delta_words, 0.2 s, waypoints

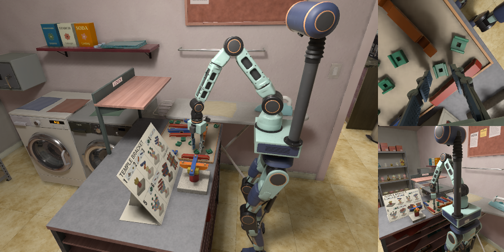R 24 793 1110, 0 100 -1, 78 0 -63, 46. Base. Camera 844, -2 50 87, 100 3 0

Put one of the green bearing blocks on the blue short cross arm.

R down 14 tipaway 0 B500500500
